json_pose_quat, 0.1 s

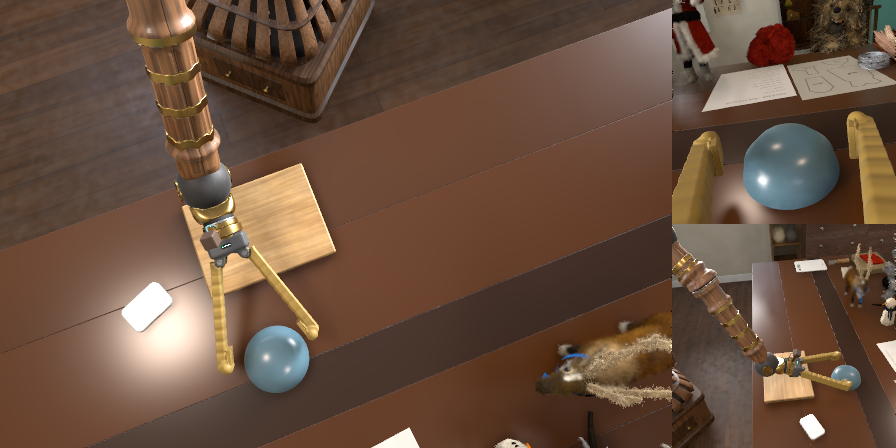R 1032 539 57, 67 69 -28, 71 -70 0, 140. Camera 972 651 964, -21 -10 -97, -40 91 -1
{"arm": {"position": [1.032, 0.539, 0.057], "rotation": [0.234, -0.737, -0.308, -0.554], "gripper": 0.140}}

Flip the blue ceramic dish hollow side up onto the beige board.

{"arm": {"position": [1.039, 0.544, 0.035], "rotation": [0.236, -0.733, -0.306, -0.559]}}
